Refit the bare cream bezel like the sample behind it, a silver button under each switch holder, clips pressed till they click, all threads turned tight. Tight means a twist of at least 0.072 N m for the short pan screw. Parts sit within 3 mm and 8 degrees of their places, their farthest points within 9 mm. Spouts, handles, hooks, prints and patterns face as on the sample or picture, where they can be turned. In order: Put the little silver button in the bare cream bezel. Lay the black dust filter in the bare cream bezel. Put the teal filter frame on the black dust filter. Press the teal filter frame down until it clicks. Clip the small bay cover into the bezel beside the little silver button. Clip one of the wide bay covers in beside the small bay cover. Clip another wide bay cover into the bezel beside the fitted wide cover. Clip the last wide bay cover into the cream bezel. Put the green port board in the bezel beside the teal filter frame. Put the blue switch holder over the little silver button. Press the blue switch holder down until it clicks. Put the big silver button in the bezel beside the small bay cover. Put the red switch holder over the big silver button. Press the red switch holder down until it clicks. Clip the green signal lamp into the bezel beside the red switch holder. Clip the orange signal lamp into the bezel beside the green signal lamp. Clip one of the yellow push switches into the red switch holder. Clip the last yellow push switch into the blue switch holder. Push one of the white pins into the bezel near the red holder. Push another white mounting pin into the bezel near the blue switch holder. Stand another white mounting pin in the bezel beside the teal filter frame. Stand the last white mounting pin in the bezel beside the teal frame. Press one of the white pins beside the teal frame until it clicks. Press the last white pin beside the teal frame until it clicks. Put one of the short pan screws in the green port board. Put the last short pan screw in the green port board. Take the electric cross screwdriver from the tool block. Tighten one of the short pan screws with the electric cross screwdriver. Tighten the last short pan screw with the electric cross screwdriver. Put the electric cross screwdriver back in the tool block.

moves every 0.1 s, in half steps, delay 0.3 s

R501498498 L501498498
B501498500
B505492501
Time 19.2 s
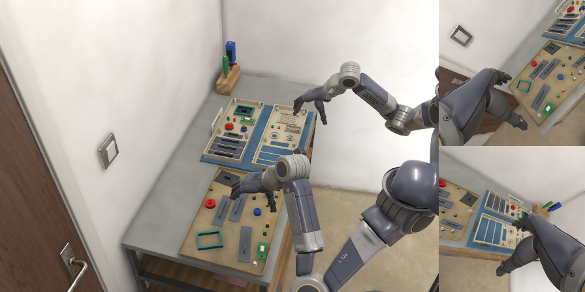C541 R572741557500600500419500559096t515488623i521606624m504606625r487607622l472604602e653741546 L516738456500600500581500441096t515512623i521394624m504394625r487393622l472396602e543733378

B511483503
B516475504
R504504511 L504500511 B521467504
B526461505
B529455507
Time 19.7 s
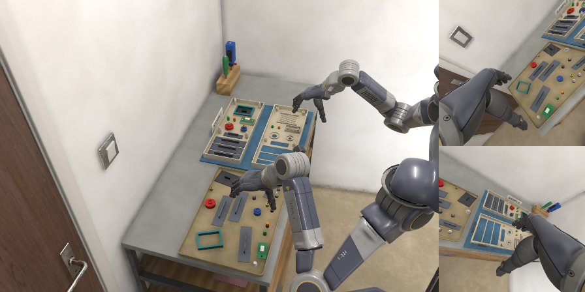C541 R572740561500600500419500558096t515488623i521606624m504606625r487607622l472604602e653740550 L516738459500600500581500442096t515512623i521394624m504394625r487393622l472396602e543733381

B532451508
B534447508
B536445508
B537443508
B537443508
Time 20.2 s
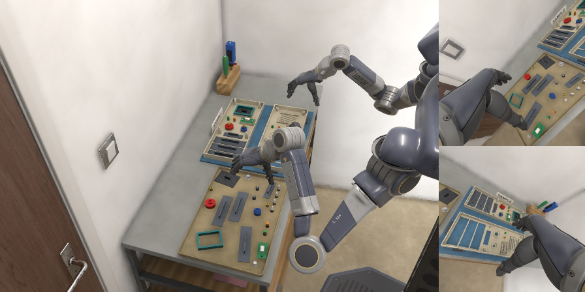C541 R570741588500600500417500556096t515488623i521606624m504606625r487607622l472604602e651741576 L517738486500600500583500444096t515512623i521394624m504394625r487393622l472396602e546733405

B536444508
B535446508
B532450507
B529455506
B526461506
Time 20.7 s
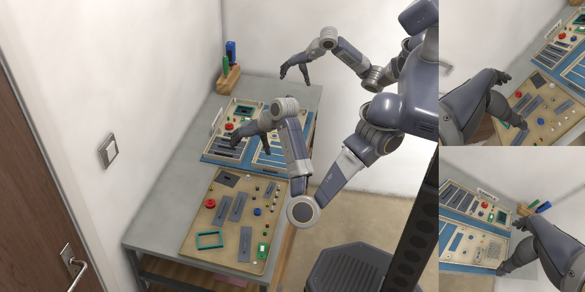C541 R567741623500600500416501554096t515488623i521606624m504606625r487607622l472604602e649741613 L517738519500600500584500446096t515512623i521394624m504394625r487393622l472396602e548733439

B522467505
B517474504
B511481503
B506490502
hold
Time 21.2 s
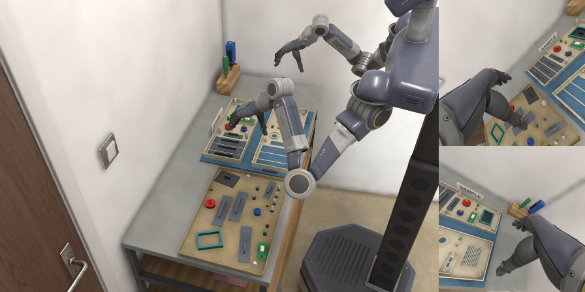C541 R565741648500600499414501552096t515488623i521606624m504606625r487607622l472604602e646741641 L516738543500600499585500448096t515512623i521394624m504394625r487393622l472396602e550733465

hold
R500498494
hold
hold
hold
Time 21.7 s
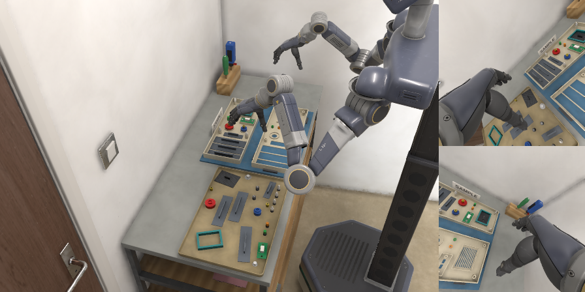C541 R564741651500600500414500551096t515488623i521606624m504606625r487607622l472604602e645741647 L516738545500600500586500448096t515512623i521394624m504394625r487393622l472396602e550733470

hold
hold
hold
hold
R503502500 L503502500
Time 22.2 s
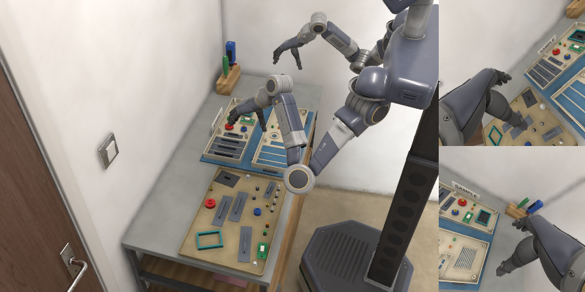C541 R564741652500600500414501551096t515488623i521606624m504606625r487607622l472604602e645741647 L516738546500600500586500448096t515512623i521394624m504394625r487393622l472396602e550733470

R503514500e499514502 L503514500e499514502
R503530500e499530502 L503530500e499530502
R501542498e498542499 L501542498e502542501
R500550500e502548494 L500550500e507548501
R501546498e503544497 L501546498e504546501
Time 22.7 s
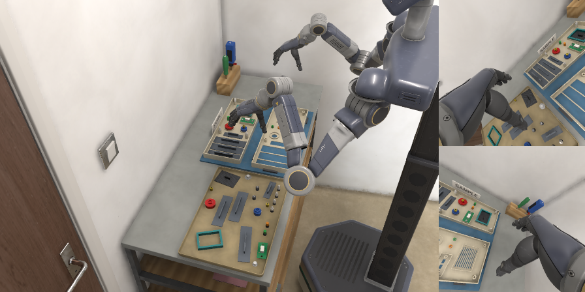C541 R564744651500600500414501551096t515488623i521606624m504606625r487607622l472604602e645742647 L516740546500600500586500448096t515512623i521394624m504394625r487393622l472396602e550734470

R503540500e500540500 L503540500e500540500
R503538500e499538502 L503538500e497538500
R503538500e499540502 L503538500e497538500
R501536498e496538502 L501534498e496538502
R501526498e492532506 L501526498e490532502
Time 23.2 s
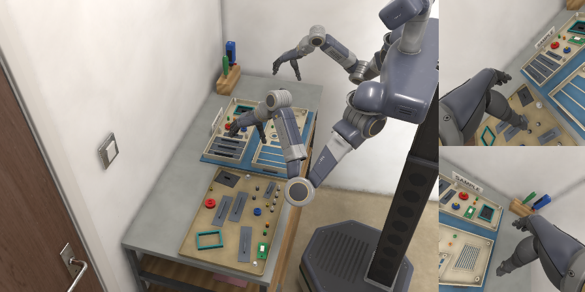C541 R564756652501600500414501551096t515488623i521606624m504606625r487607622l472604602e646754646 L516753546500600500586500448096t515512623i521394624m504394625r487393622l472396602e551747470

R501512498e494518508 L503512500e492518504
L503502500e496504502
hold
hold
hold
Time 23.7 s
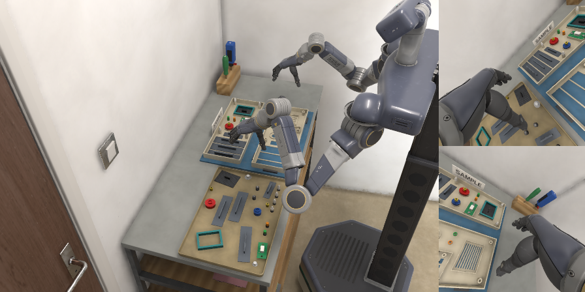C541 R564763652500600500414500551096t515488623i521606624m504606625r487607622l472604602e645763647 L516760546500600500586500448096t515512623i521394624m504394625r487393622l472396602e550755470

hold
Li499500500m500505500r500501500
Li497500500m500529496r500518501l500505503
Li496500500m501553477r500547490l503533506
Li495500500m502552460r502562461l507560489
Lm502530456r503543450l507557460
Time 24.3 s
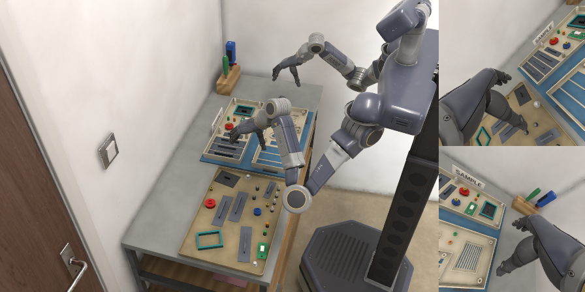C541 R564763651500600500414501551096t515488623i521606624m504606625r487607622l472604602e645762647 L516760546500600500586500448096t515512623i520394624m504398625r487394622l472396602e550755470

Lm501510472r502517459l502528455
Lm500501489r501502481
Lm500501497l500498489
Lr500500497
hold
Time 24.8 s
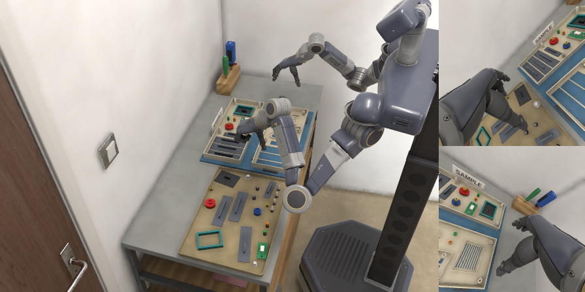C541 R564763651500600500414501551096t515488623i521606624m504606625r487607622l472604602e645762647 L516760546500600500586500448072t515512623i515395624m506456576r490460571l478462566e550755470

Ll501500499
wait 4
R525494505500494503500t500506501i500494501m500493500r500493500l500495503 L502506479500496500500t500494502i500512502
R552488513500486506500t500512501i500488501m500488500r500488500l500491505 L502516454500492500500t500488501i500517498
R580482517499480510500t500512501i500487501m500488500r500488500l500491504 L503526432500486500500i500515496
R597480522497474513500t500512500i500489500m500488500r500488500l501490504 L501532415500480500500t500490499i500512487
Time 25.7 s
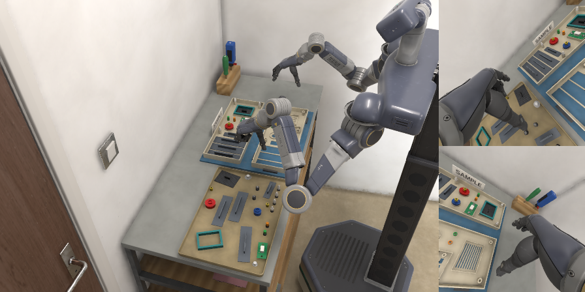C541 R564763651500600500414501551096t515488623i521606624m504606625r487607622l472604602e645762647 L516760546500600500586500448072t515512623i515395624m506457575r490460566l479461560e550755470

R604478525497470513500t500507501i500497500m500498500r500494500l501495502 L502536405500476500500t500491495i501512485e586538463
R605478528497470513500t501526499i500487500m500493500r500496500l500496502 L500536403500474500500t500488488i501511488e591534470
R605478528495470512500t500507500i500498500m500498500 L499536405499474502500t500488484i501510495e591534482
R605478528494470510500t501524496i500487499m500491499 L499538405499476502500t501490487e592532494
R603480527494470510500t499488500i500504500m500499500r500499500e569486493 L500538403498476499500t501489493i501505500e589532507
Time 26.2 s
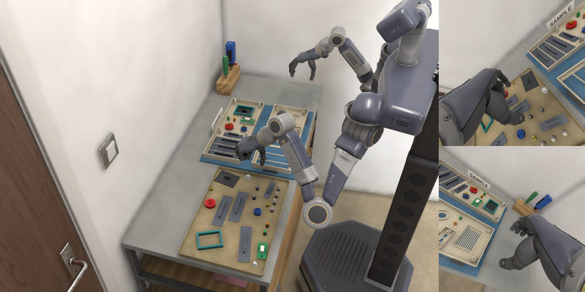C541 R584759656491600498406492533070t515504625i521589626m504590625r488590622l472591608e662769641 L516767527500600500592500462043t515496623i515420613m506457575r490460566l479461560e567764461

R599480526494472510500i500505500m500501500e582472499 L500536403500474500500t501490498i501505500e580544539
R584484521494476508500e562474500 L500536403500474500500t500493499i500503499e568554571
R562488516495482506500e531484503 L500538403498474499500t501491497i502511495m500500497r500500498l500500498e550552587
R531492510 L500538403498474499500t500501500i500502500m500499500r499500500l500501500e534540584
L499538402498474499500t501500501m500500501r500500501e519530571
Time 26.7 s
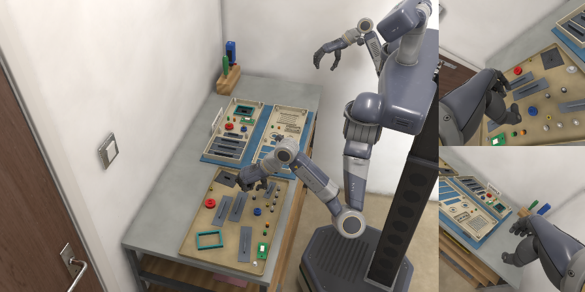C541 R612753663481598490402482507058t515513625i521585626m504586625r488588622l472589609e680768636 L515777501500600501599500485019t517478607i517431608m506457575r490460566l479461560e592774462

L500534401497474500500t500501500i500500501m500500501r500500501l500500501e506518555
R501500496 L501530399499476502500t501488495i502512495m500500498r500499498l500499498e499512538
L503522398500476500500t500499500i500499501m500499500r500499500l500499500e488504521
L501518399500474500500i499495502m500500501r500500501e479500509
L498528407499474502500e483502511
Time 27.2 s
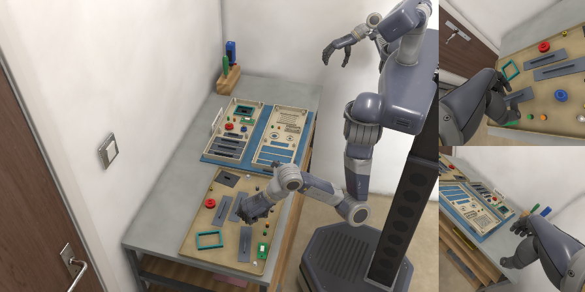C541 R620751666479597486402479500066t514506625i521587626m504587625r488588622l472589609e684766637 L515788474500600500600500509012t517473606i518436607m506457574r490460566l479461560e600784482

L500542419499476502500t500502501e486504520
L501548446498484499500e494504526
L502546473498492499500e501504527
L502528491499496502500e503504518
L503510497
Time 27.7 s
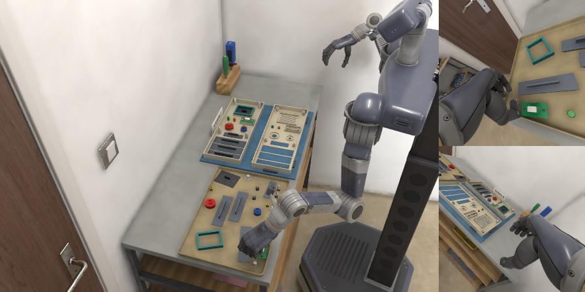C541 R620751665480597486402479500066t514506625i521587626m504587625r488588622l472589609e684766637 L514796449500600501595500532011t517472606i518435608m506457574r490460566l478460560e597785487

hold
hold
hold
hold
hold
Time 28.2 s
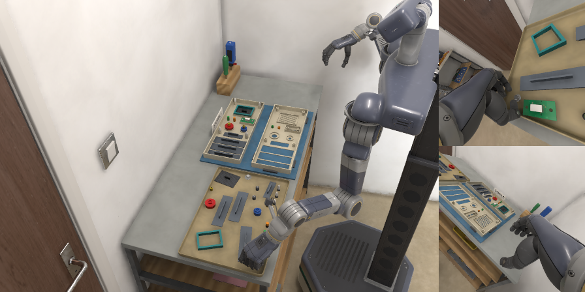C541 R620751665480597486402479500066t514506625i521587626m504587625r488588622l472589609e684766637 L515802445500600500593500536011t517472606i518435608m506457574r490460566l478460560e597786491

hold
R504498498 L501498498
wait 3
L501510498
L500520497
L500524497
L500520500
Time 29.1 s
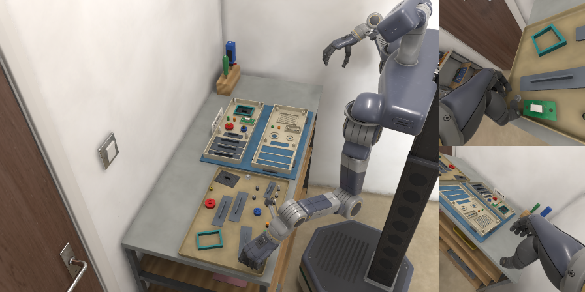C541 R620751665480597486402479500066t514506625i521587626m504587625r488588622l472589609e684766637 L514802445500600500593500536011t517472606i518435608m506457574r490460566l478460560e597786490

L500512500
hold
hold
Lt500496500i500504500
Lt500495500i500505500
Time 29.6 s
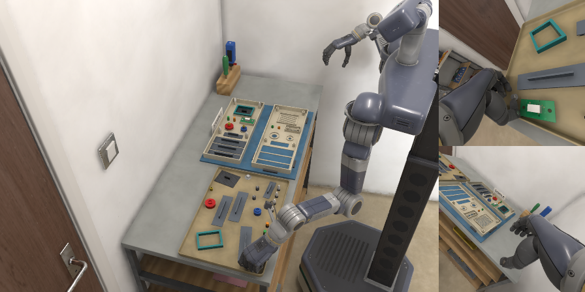C541 R620751666480597486402479500066t514506625i521587626m504587625r488588622l472589609e684766637 L514806445500600500593500536011t517472606i518435608m506457574r490460566l478460560e597786492

hold
Lt500497500i501505500
Li501505500
Lt500499500i501505500
Lt500498500i499500500
Lt500500499i500501499m500500499r500500499l501500499
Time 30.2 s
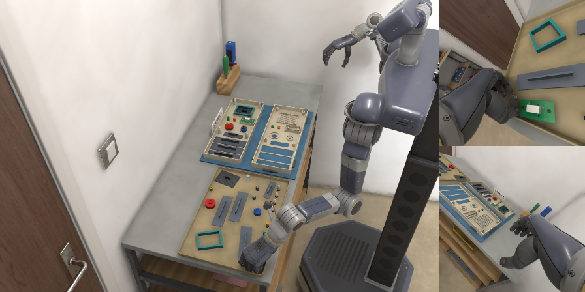C541 R620751665480597486402479500066t514506625i521587626m504587625r488588622l472589609e684766637 L514807445500600500593500536003t518467606i518440608m506457574r490460566l478460560e597786492

Lt500499498i500502498m500500497r500500497l501500498
Lt500499499i501504499l500500497
Lt500498499m500500497r500500497
Lm500500497r500500497l500500498
Lm500500497r500500497l501499498
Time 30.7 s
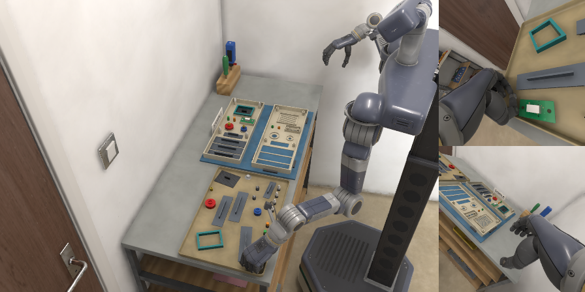C541 R620751665480597486402479500066t514506625i521587626m504587625r488588622l472589609e684766637 L514807445500600500593500536001t518466606i519443607m506457573r490460565l479460559e598786492

L501498498t500499500i500502499m500500497r500499498l501499498
L501482498
L502462501500502500500
L509440518500512500500t500498499i500503499
L515430539500522500500
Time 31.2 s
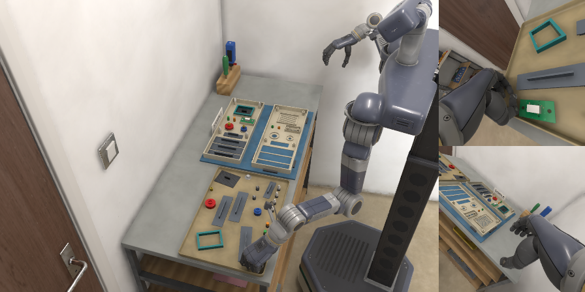C541 R620751665480597486402479500066t514506625i521587626m504587625r488588622l472589609e684766637 L514807445500600500593500536001t518466606i519443608m506457568r490460561l479460555e598786492

L521442565500528500500
L529462587501532498500
L532480598501534498500t500497499i501503498
L533492601500534500500t500496499i501504498r500499499
L531498602502534501500m500499499l500500499
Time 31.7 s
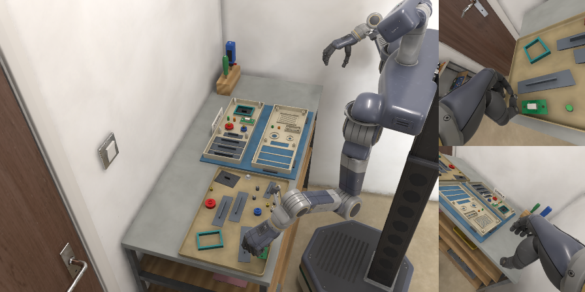C541 R620751665480597486402479500066t514506625i521587626m504587625r488588622l472589609e684766637 L517792453500600499597500523001t518466606i518444608m506457567r490459560l479459555e596786490

L533500601503534500500t501495498i501505498r500499498
L532500598501534498500m500499498l500500498
L531500600501534498500
L531500600501534498500t500496498i500504498
L531500600500534500500t500497498i500503498m500500501
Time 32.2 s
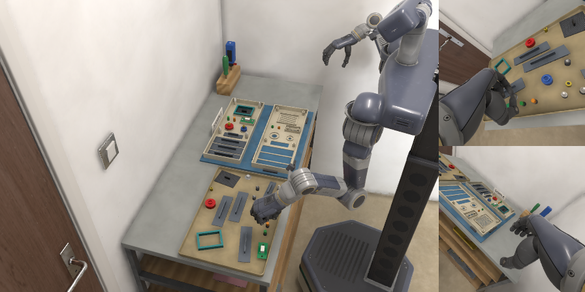C541 R620751666480597486402479500066t514506625i521587626m504587625r488588622l472589609e684766637 L525790481500600500600500491001t518466607i519444608m506456566r490458559l479459554e604787502

L532500598502534501500m500501502r500500501l500500501e538490535
L532500598503534500500l500500502e535490530
L531500600501534498500
L531500600500534500500
L531500597502534501500
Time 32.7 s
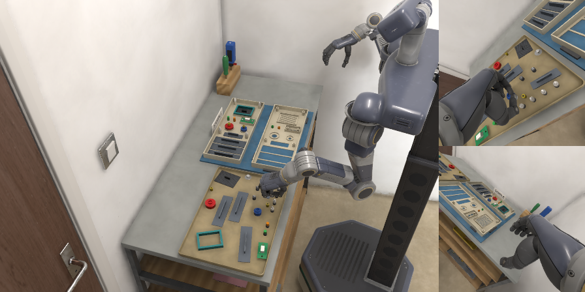C541 R620751666480597486402479500066t514506625i521587626m504587625r488588622l472589609e684766637 L534790509500600499592500460001t518466607i519444608m506456566r490458559l478459553e615785512

L531500597503534500500
L531500600501532498500
L531498600500534500500m500500501r500501501e479508469
L530498598502534501500e459512462
L530498598503532500500e429514448
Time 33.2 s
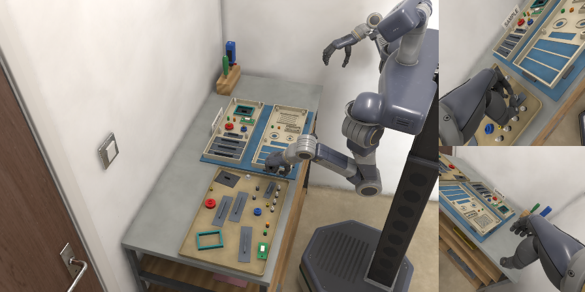C541 R620751666480597486402479500066t514506625i521587626m504587625r488588622l472589609e684766636 L543790536500600500574500433001t518466607i519444608m506456567r490458559l478459554e621784512

L530500598501534498500e389510433
L531500597501534498500e355496436
L531500597503534500500i501504498r500499499
L531500600503534500500t500496498m500499499l500500499
L530502601503532500500t500495498i501505497m500499498r499499498
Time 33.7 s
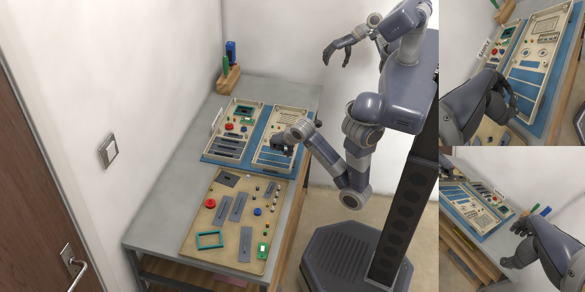C541 R620751666479597486402479500066t514506625i521587626m504587625r488588622l472589609e684766636 L551790564500600499549499413001t518466607i519444608m506456568r490459560l478459554e604787499

L528508600503532500500l500500498
L528524591503532500500m500500498
L525538579503530500500r500500499
L514548548504522498500
L503548518504514498500
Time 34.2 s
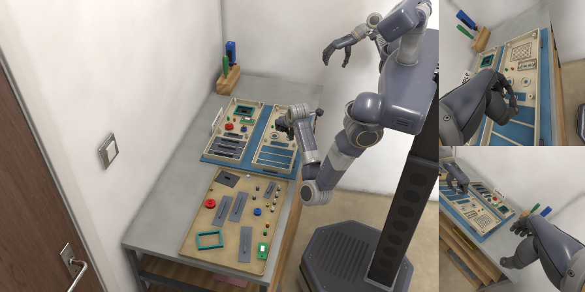C541 R620751666480597486402479500066t514506625i521587626m504587625r488588622l472589609e684766636 L560791591500600499520499402001t518466607i519444608m506455566r490458559l478459553e569779500

L498530499
Lt500497498i500504498
Lt500497499i500503499m500500501r500500501l501500501
Lm500500502r500500502l501500502
Li501503498m500500503
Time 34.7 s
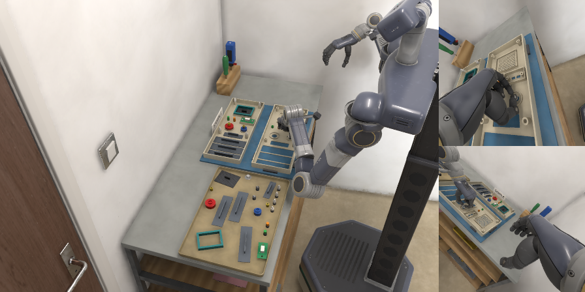C541 R620751666480597486402479500066t514506625i521587626m504587625r488588622l472589609e684766636 L564803603500600500502500400001t518466607i519444608m506456565r490458558l478459552e566778504

hold
hold
L498498496
hold
hold
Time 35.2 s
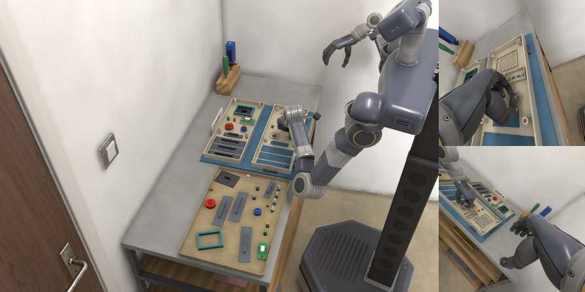C541 R620751666480597486402479500066t514506625i521587626m504587625r488588622l472589609e684766636 L564802603500600500502500400001t518466607i519444608m506456567r490458560l479459554e567778504

hold
L503504500497500497500
L503510503494500498500
L503510503
L501508498e496498499
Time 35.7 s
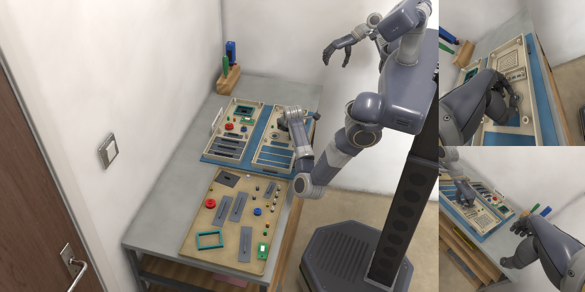C541 R620751666480597486402479500066t514506625i521587626m504587625r488588622l472589609e684766636 L563802603500600500502500400001t518466607i519444608m506456568r490458560l479459554e567778504

L501506496
L500504497
L501502498t501496498r500501501
hold
hold
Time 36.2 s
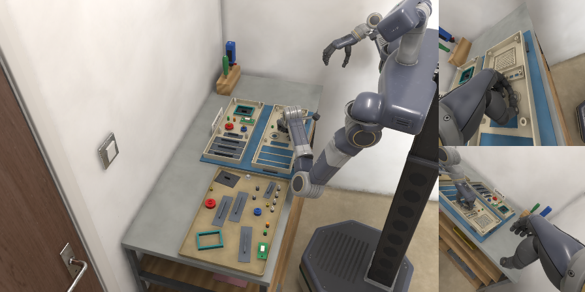C541 R620751666480597486402479500066t514506625i521587626m504587625r488588622l472589609e684766636 L564805603501600497502497400001t518466607i519444608m506456568r490458560l479459554e565777505

hold
Lt500497499i500502499
Lt500499500i500501500
Lt500501500i500499500
Lt500503500i500498500
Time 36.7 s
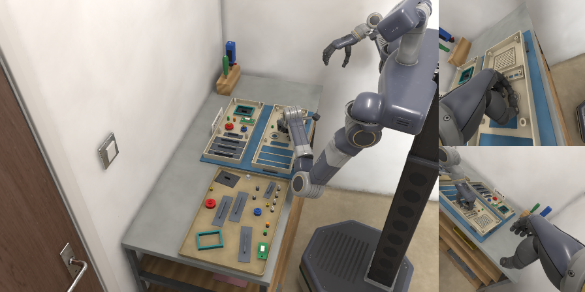C541 R620751666480597486402479500066t514506625i521587626m504587625r488588622l472589609e684766636 L564805603501600497502497400001t518466607i519444608m506456568r490459561l479459554e565777505

Lt500504500i500496500
Lt500504500i499493500m500500503r500500502l500500502
Lt500501500m500501504
Lm500501505r500500502
L501496498r500500502l500500502
L501482498m500500502r500500502
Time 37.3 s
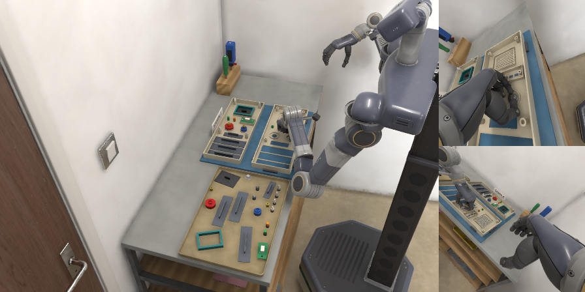C541 R620751666480597486402479500066t514506625i521587626m504587625r488588622l472589609e684766636 L564805603501600497502497400007t518470607i519440608m506456568r490459561l479459555e565777505

L500466497r500500502
L501450496l500501501
L500440497r500501501
L501442498r500501501
L501452498m500500501l501500501
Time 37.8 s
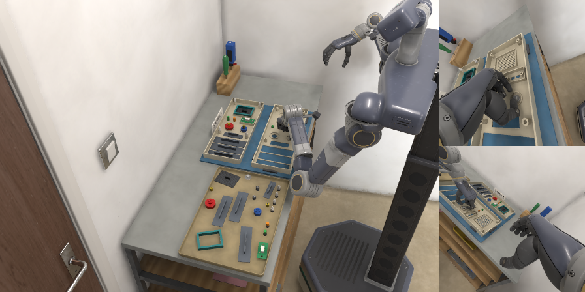C541 R620751666480597486402479500066t514506625i521587626m504587625r488588622l472589609e684766636 L564802603501600498502498400008t518470607i518436608m506457574r490459564l478460558e564777506

L500472497l501500501
hold
hold
hold
Lt500501501i499499502
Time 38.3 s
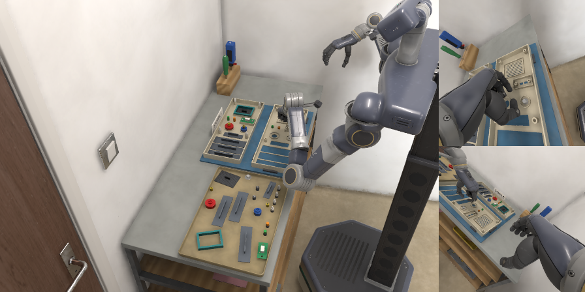C541 R620751666480597486402479500066t514506625i521587626m504587625r488588622l472589609e684766636 L564789603501600498502497400008t518470607i518436608m506457574r490460566l479460559e558773510

Lt500507508i499491510m499499511
Lt500522517i500476517m498486535
Lt500534515i504465513m498458547
Lt499534507i506471505m501446537
Lt497521500i506485499m502454515
Li503495498m502474501
hold
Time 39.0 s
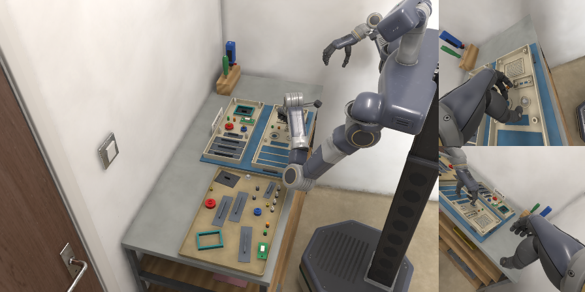C541 R620751666480597486402479500066t514506625i521587626m504587625r488588622l472589609e684766636 L564789603501600497502497400049t518491623i518411626m504443611r490460566l479460559e558773510

hold
L483492483501504498500t500492501i501506500m500509500
L463484466503506500500t500484501i501509500m500513500
L442486448503510500500i500509499m500513500e492496457
L428492437503516500500t500488500i500509499m500512500e491496448
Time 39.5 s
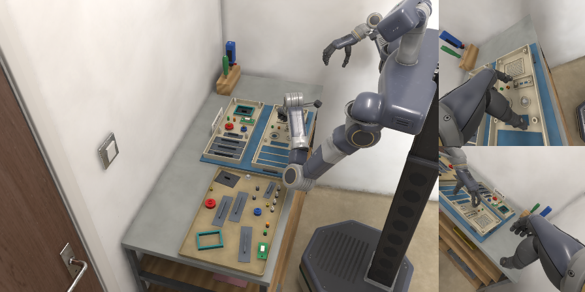C541 R620751666480597486402479500066t514506625i521587626m504587625r488588622l472589609e684766636 L564789603501600497502497400096t515512623i523398626m506394625r490460566l479460559e558773510

L419496429504518501500t500487500i500511500m500512500e497496448
L417498427504520501500t500486500i500513500m500512500
L417498427504520498500t500488500i500512500m500512500
L416498429504520498500t500490500i500512500m500512500
L414498428504518501500t500491500i500512500m500512500
